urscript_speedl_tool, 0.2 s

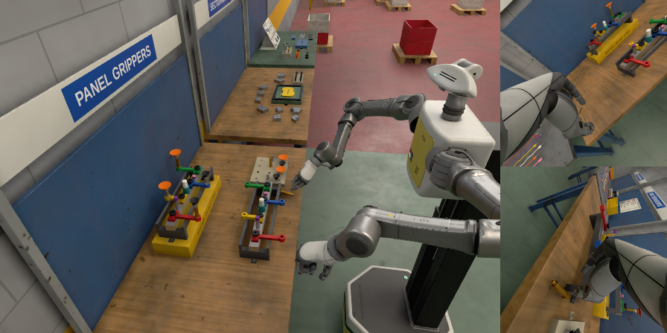R 172 1051 1281, -58 77 26, -40 0 -92, 17, tips 15 27 134, 16 74 136, 7 47 80, -11 43 71. L 136 800 585, 0 100 0, 92 0 -38, 26, tips 14 -21 134, 16 -80 136, 7 -47 80, -11 -44 71. Base. Camera 1134, -3 58 81, 100 5 0

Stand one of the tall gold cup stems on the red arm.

speedl(in_tool([0.025, -0.042, 0.106, -0.07, -0.27, -0.04]), a=5) # right
rq_move(215) # right
set_thumb([-0.001, 0.006, 0.000]) # right
set_index([0.000, 0.000, 0.000]) # right
set_middle([0.000, 0.000, 0.000]) # right
set_ring([0.000, 0.000, 0.000]) # right
speedl(in_tool([0.000, 0.000, 0.000, 0.00, 0.00, 0.00]), a=5) # left
rq_move(190) # left
set_thumb([0.000, 0.000, 0.000]) # left
set_index([0.000, 0.000, 0.000]) # left
set_middle([0.000, 0.000, 0.000]) # left
set_ring([0.000, 0.000, 0.000]) # left
set_base([0.000, 0.000, 0.00])
